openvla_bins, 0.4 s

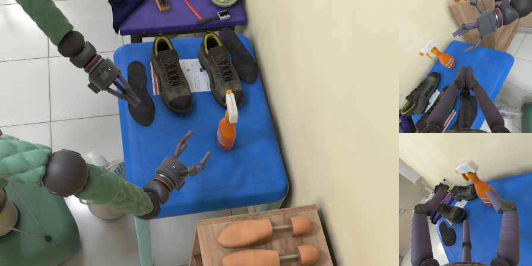R -14 33 1497, 54 -69 48, 81 57 -10, 88. L -186 -90 1465, 72 66 22, -52 72 -46, 2. Camera 2207, 6 -48 -87

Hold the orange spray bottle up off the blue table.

154 116 150 125 127 115 220 132 133 128 129 130 130 0
